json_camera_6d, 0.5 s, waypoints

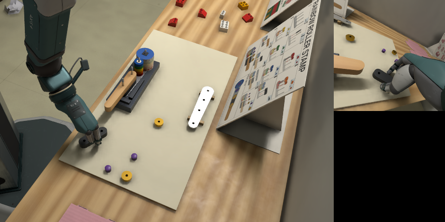R -200 67 871, 3 55 83, 58 67 -47, 19, tips 15 23 124, 15 70 125, 6 43 70. Base. Camera 763, 10 -62 -78
{"arm": {"position": [-0.200, 0.067, 0.871], "rotation": [0.816, -0.492, 0.302, 0.577, 0.671, -0.465], "gripper": 0.019, "thumb": [0.015, 0.023, 0.124], "index": [0.015, 0.070, 0.125], "middle": [0.006, 0.043, 0.070]}, "base": [0.000, 0.000, 0.000]}

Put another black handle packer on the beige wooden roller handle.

{"arm": {"position": [-0.200, 0.067, 0.871], "rotation": [0.816, -0.492, 0.303, 0.577, 0.671, -0.465], "gripper": 0.009, "thumb": [0.016, 0.028, 0.124], "index": [0.015, 0.063, 0.125], "middle": [0.006, 0.044, 0.074]}, "base": [0.001, 0.000, 0.000]}
